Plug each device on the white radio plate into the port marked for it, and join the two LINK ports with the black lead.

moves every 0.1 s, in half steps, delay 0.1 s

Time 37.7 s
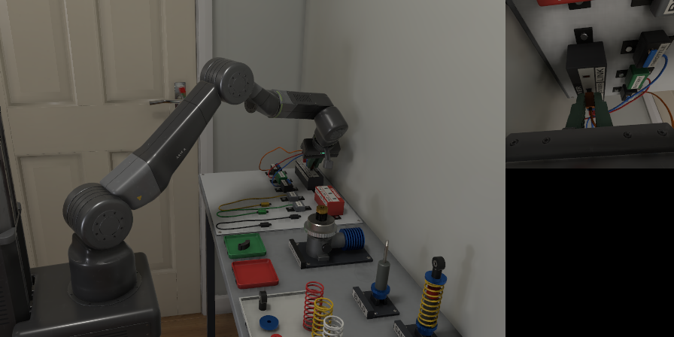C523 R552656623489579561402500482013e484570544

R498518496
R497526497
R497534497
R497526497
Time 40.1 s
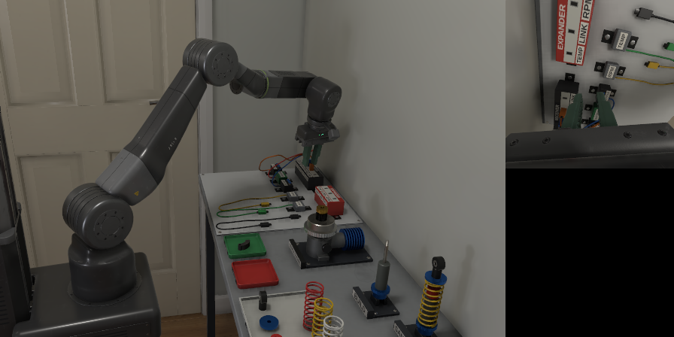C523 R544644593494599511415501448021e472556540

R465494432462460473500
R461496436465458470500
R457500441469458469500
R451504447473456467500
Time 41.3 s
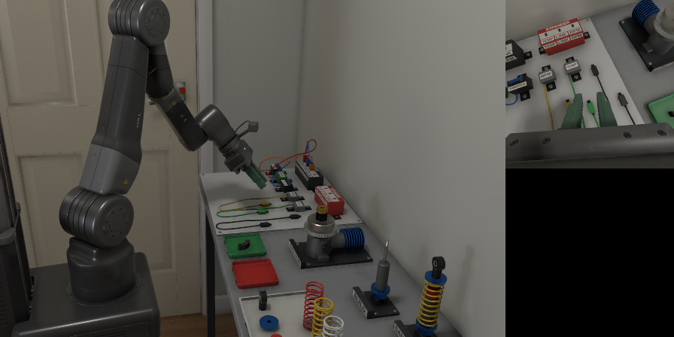C523 R507650567568574499498500400021e437534525

R456536492499468483500
R471538493501474487500
R491536498502482491500
R503526500503490494500
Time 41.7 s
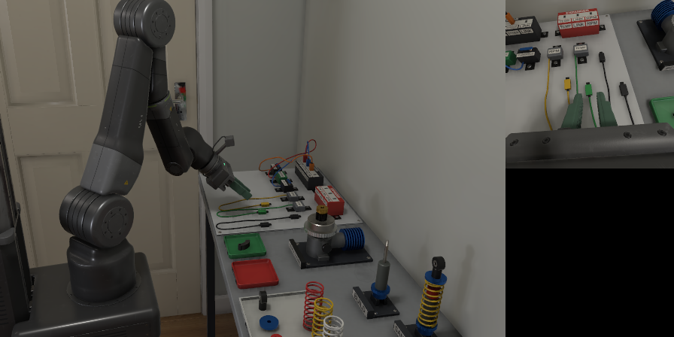C523 R500659566574566513518500402021e443536527

R504512501
R501502499500498500500
R501498499
hold
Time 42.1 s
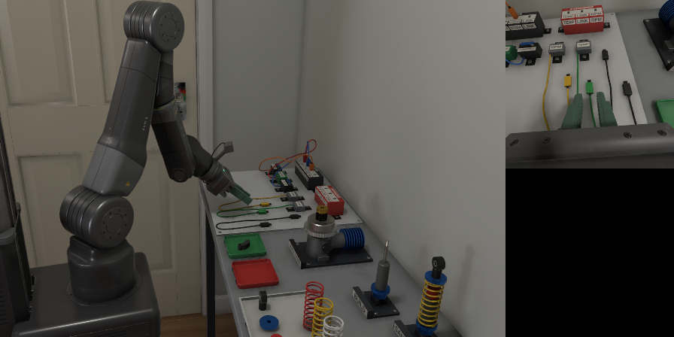C523 R500660567574566515520500402021e445537528

hold
hold
R517516502
R534534504
R540540507
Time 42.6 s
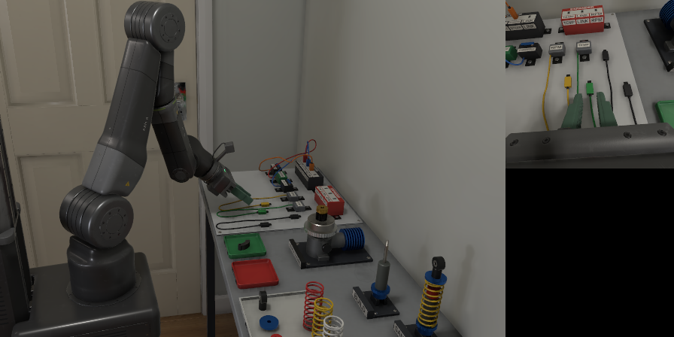C523 R501662567574566515520500402021e447538529

R533534506
R521524503
R510514501
hold
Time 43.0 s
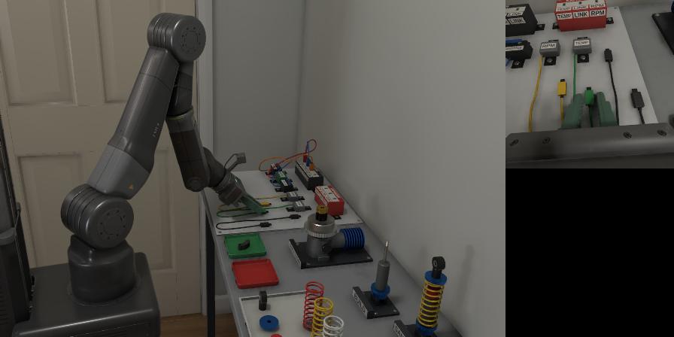C523 R509670568574566515520500402021e458544535

R501500499
R501498499500500500479
R499498499
hold
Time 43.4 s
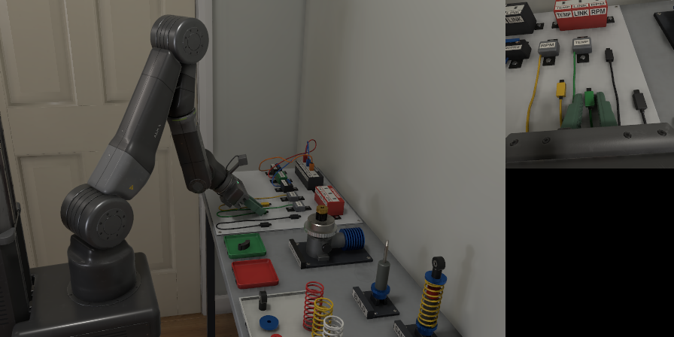C523 R510670569574566515520500402021e458545535

hold
hold
hold
R503468500
R506440500500502500500
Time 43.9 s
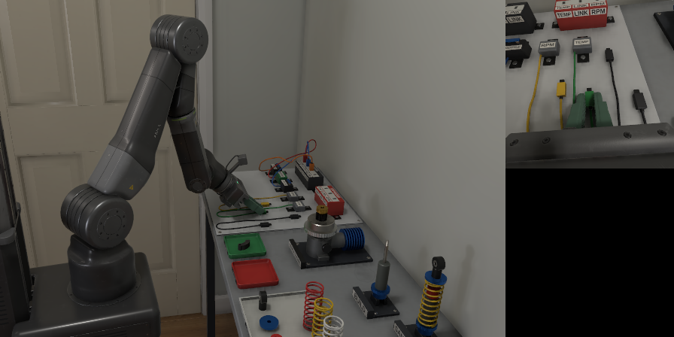C523 R509670569574566515520500402013e458544535

R509442502500510506500
R513458507499520510500
R515468511498526514500
R517472511499530516500
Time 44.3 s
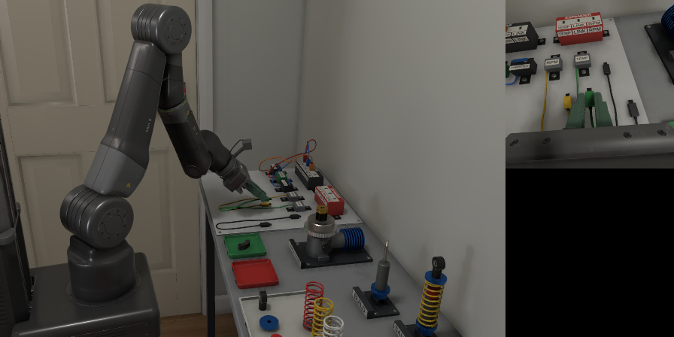C523 R512658570571570507510500400013e446537530

R522474512499534518500
R526478513501536523500
R533480514503540527500
R537480515507546531500
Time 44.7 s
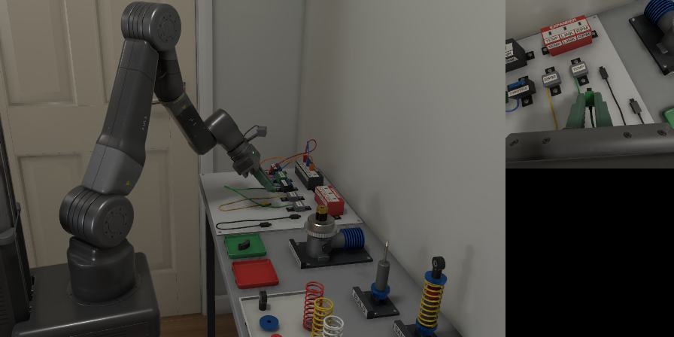C523 R517653573561579493488500401013e443538532

R539484517510548534500
R540486518514546535500
R545490517518544536500
R544490514521544533500
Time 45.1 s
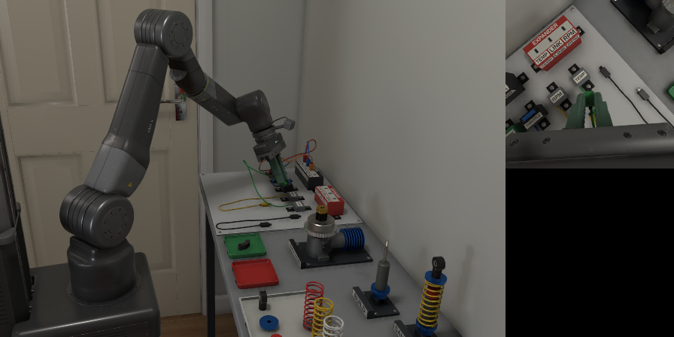C523 R527649578531594483451500413013e454544538

R544490514525544532500
R543490512528542531500
R546490509532540530500
R544492508537538528500
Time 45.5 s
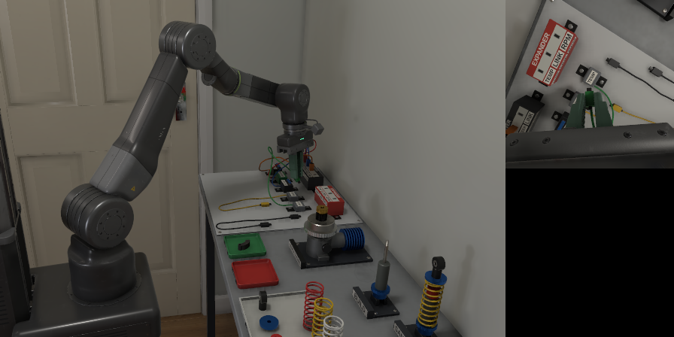C523 R537648581502600497425500434013e467550537

R544494508541538527500
R544494508542536522500
R544498508543534521500
R546500509547534519500
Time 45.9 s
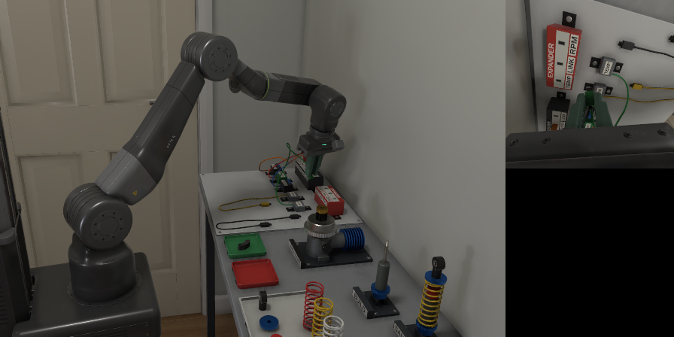C523 R547647583487595529410500457013e478555530

R547508511549532518500
R546514512547528514500
R530530514531518507500
R513540515514508502500
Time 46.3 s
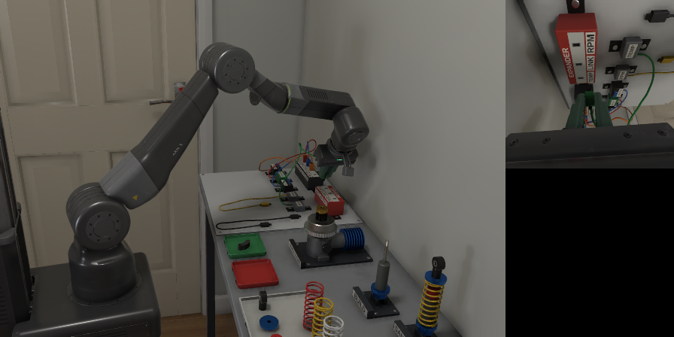C523 R557649586486579559403500477013e486559525

R502528510
hold
hold
hold
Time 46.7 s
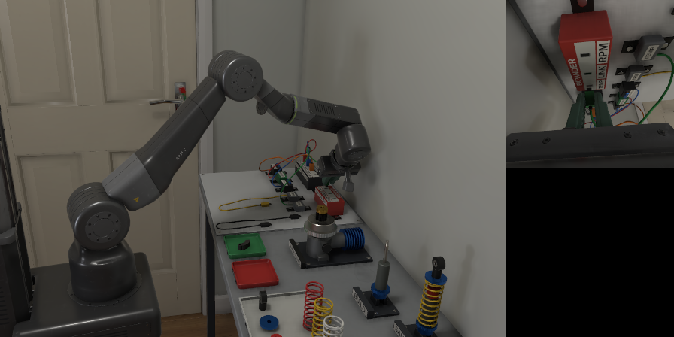C523 R559654588487575565402500481013e489562525

hold
hold
R497498500
hold
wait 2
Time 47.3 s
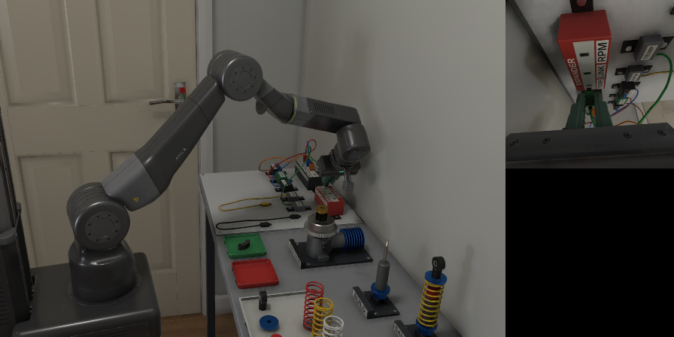C523 R559654588487575565402500480013e489562525

R499502501
R499506501
R497508500
R499508499
R499512499
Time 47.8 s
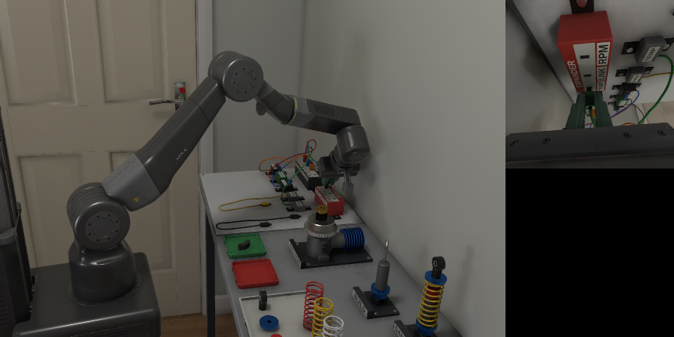C523 R559656588487575565402500480013e489563526

R499518499
R499526499
R499534499
R497528500
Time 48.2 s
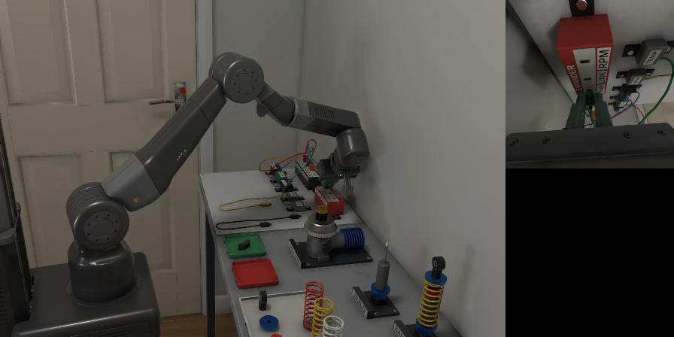C523 R559658588487574566402500480013e491564526

R497524500
R497514500
R497502500
R497498500
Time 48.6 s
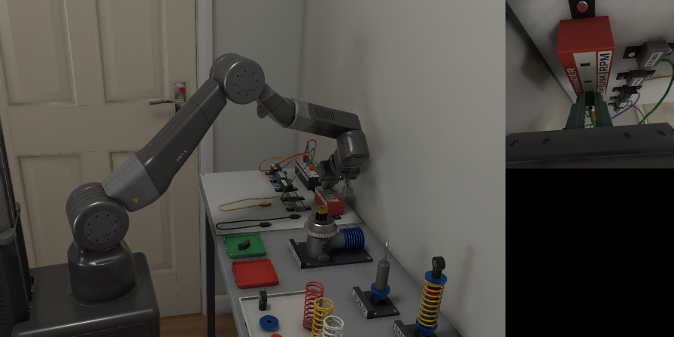C523 R559658588487574566402501480013e491564526

R497494500
hold
hold
R499498499
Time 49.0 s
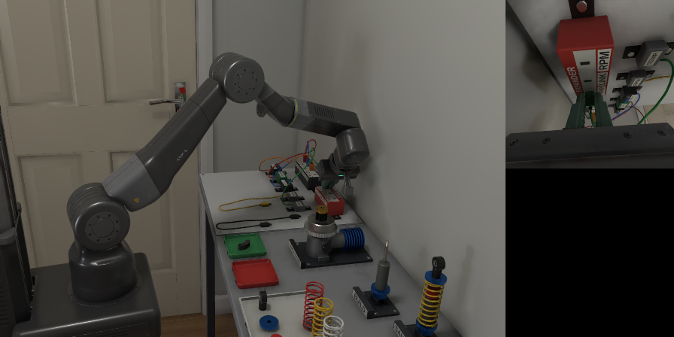C523 R559658588487575564402500480013e490563526

hold
hold
hold
R499498499500500500510
R499498499500500500508
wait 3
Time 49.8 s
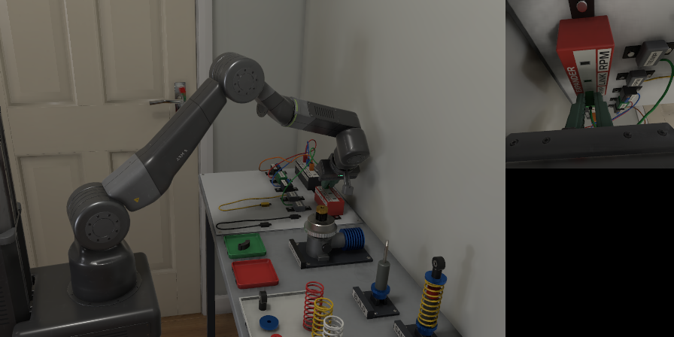C523 R559658588487575564402500480021e490564526

hold
R497488492
R499466475496496499500
R497450459487486496500
R487454455473472491500
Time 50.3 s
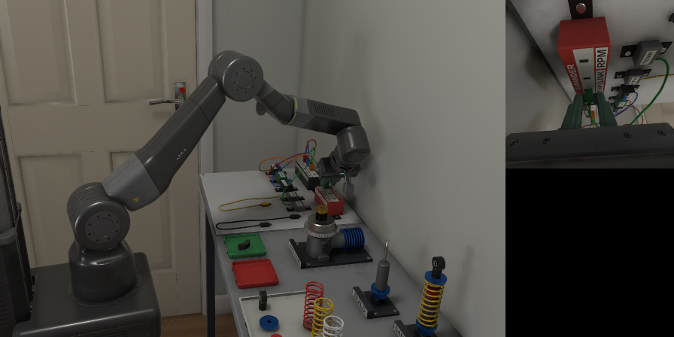C523 R559653585486577562402500478021e488561524

R477466457463462487500
R467472462461458483500
R459480462461456480500
R453486465464458477500
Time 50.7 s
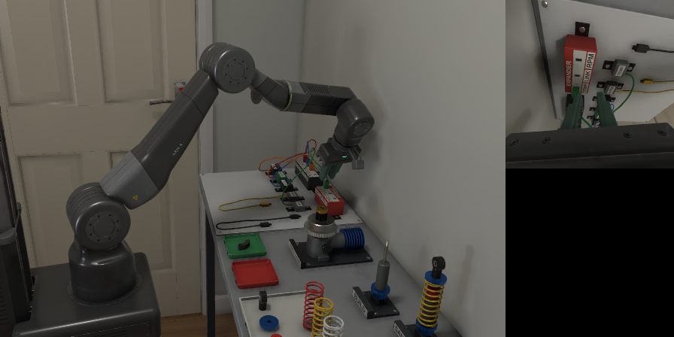C523 R554646576481590539411500455021e483557526

R448492468465458473500
R442492471466456472500
R439492474469456469500
R438496478473458467500
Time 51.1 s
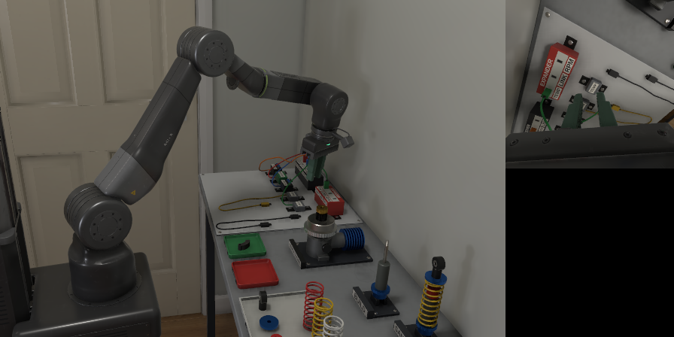C523 R542644569495600505433500426021e466546529

R434496483476458464500
R432496489479458464500
R428496493481460461500
R428498496486460460500
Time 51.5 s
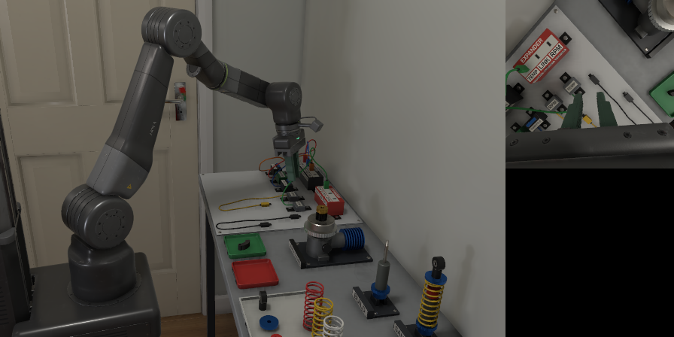C523 R527643566523597490461500408021e448537526

R424498500488458459500
R420504505491460459500
R419512515494462462500
R432526530499464466500
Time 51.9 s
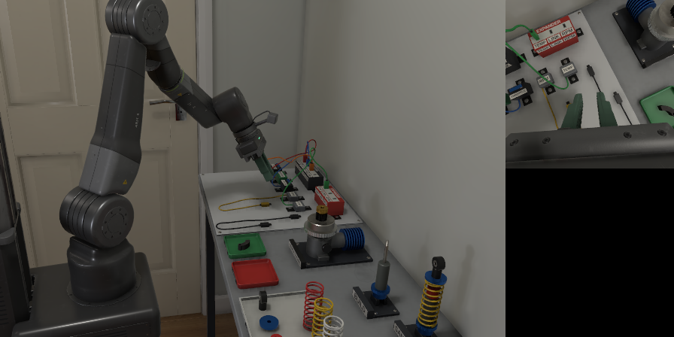C523 R510644567555583495491500400021e434531521

R452540543500468470500
R478552548502474474500
R496558543503478479500
R508556524504484484500
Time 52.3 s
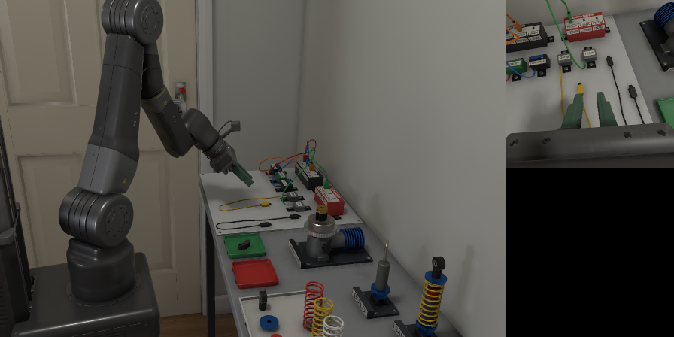C523 R500653577571570509514499401021e439536531

R513542509504490490500
R509520502
hold
hold
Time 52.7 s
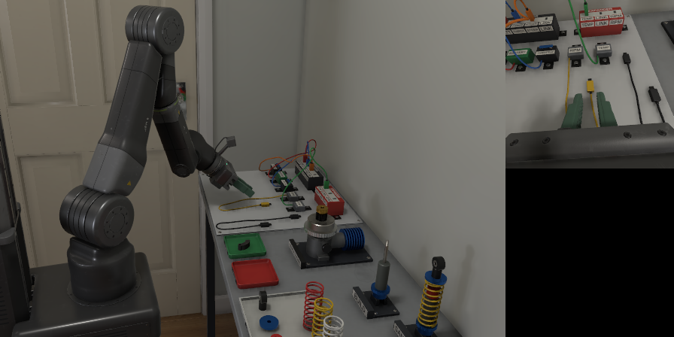C523 R502661579574565515520500402021e444540536

R503498497
R510506498
R526520502500498500500
R538532506
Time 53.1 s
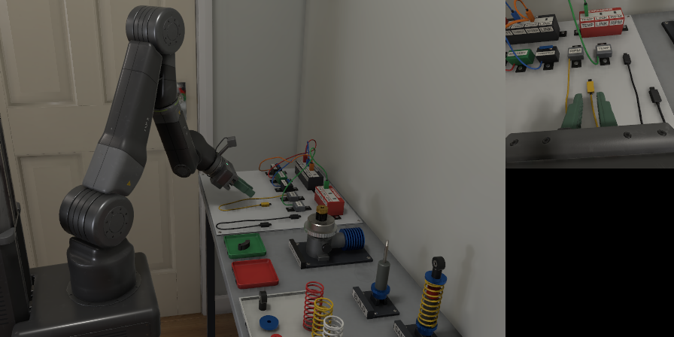C523 R503662579575565515520500402021e447541537

R540536507
R531532504
R520520502
R508510500
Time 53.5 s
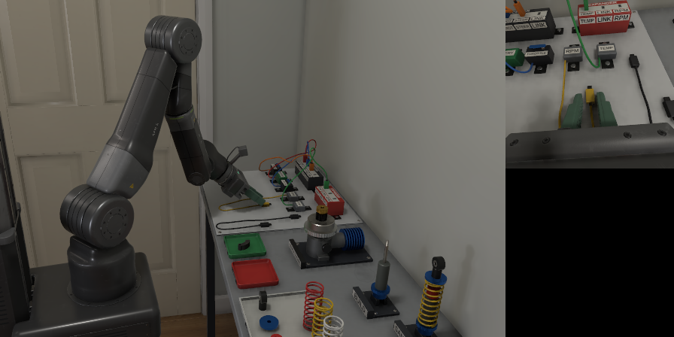C523 R511669581574565516521500402021e454546540

R503502500
hold
hold
R499498499500498500479
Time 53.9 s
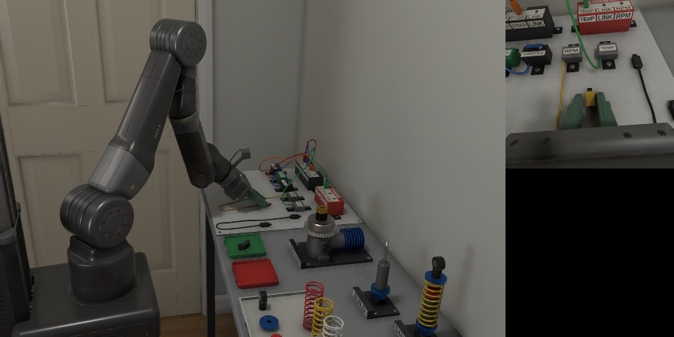C523 R512670581574565516521500402021e456547541

hold
hold
hold
hold
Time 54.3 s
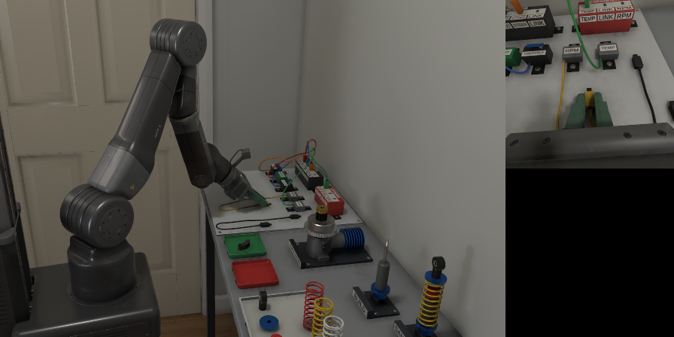C523 R512670581574565516522500402013e456547541

hold
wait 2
R498468496
R500440494500502500500
R500436492499510507500
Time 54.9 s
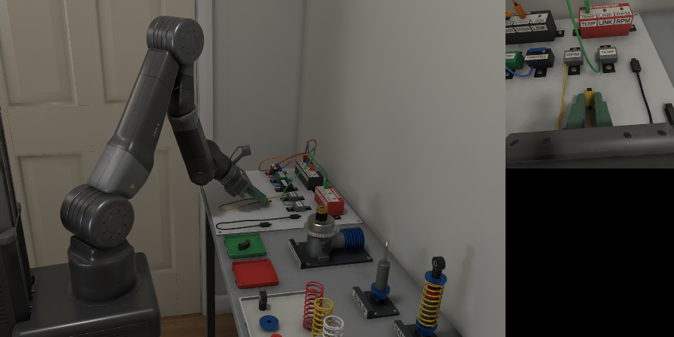C523 R512666581574565516521500402013e455546539

R501450493496518516500
R501458490497522521500
R499462483498524523500
R497466473498528526500
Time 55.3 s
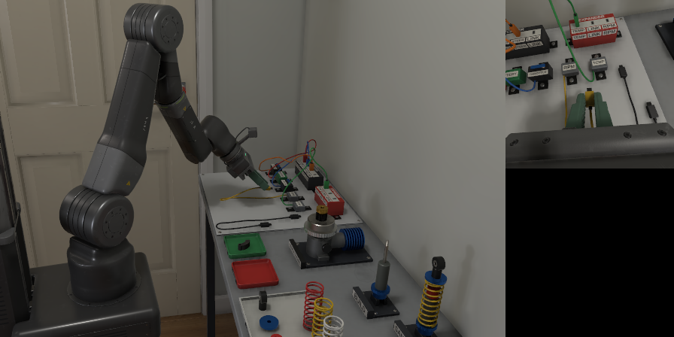C523 R513655579567574506508500400013e444538533

R500472465500532530500
R508478456501536534500
R519482453504540539500
R535488462509542541500
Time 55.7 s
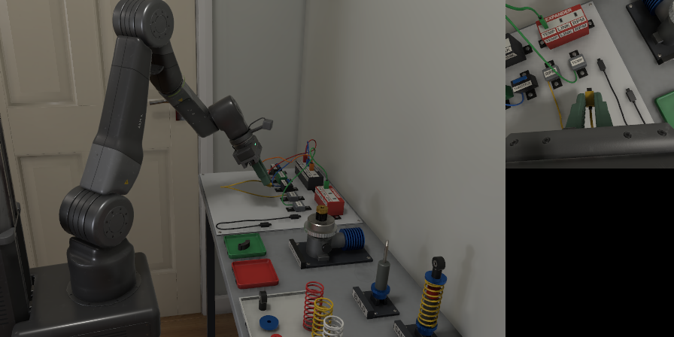C523 R514649571547588493484501401013e440535528

R549490477512542541500
R555492488514542540500
R555492496517542538500
R557494501520542535500
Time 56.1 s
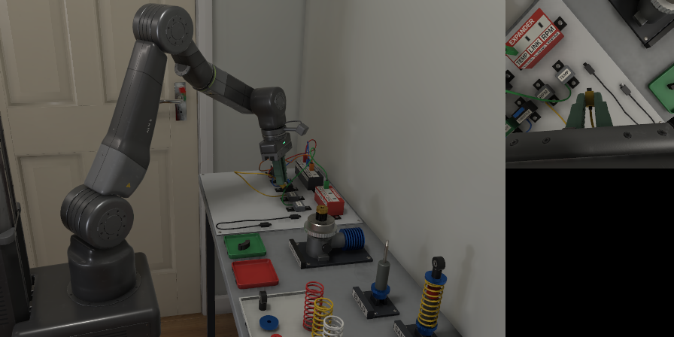C523 R525647567515599492453500412013e450538528

R557494501524542533500
R558494499528542531500
R558494499531542528500
R561496499532542527500
